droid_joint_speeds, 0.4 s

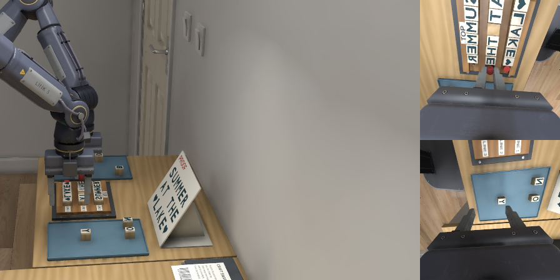R joints -9 36 8 106 -33 49 -59, 436 -111 111, 0 0 -100, 98 17 0, 70. L joints 5 39 12 112 -45 41 -39, 425 177 48, 0 0 -100, -99 -17 0, 15. Torso joints 498. Base. Camera 644 -1494 796, 8 93 -35, 100 -6 8

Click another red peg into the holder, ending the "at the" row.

[0.00, 0.00, 0.00, 0.00, 0.00, 0.00, 0.00, 0.37, -0.01, 0.06, -0.04, 0.00, -0.04, -0.06, 0.03, 1.00, 0.000, 0.000, 0.000, 0.000]
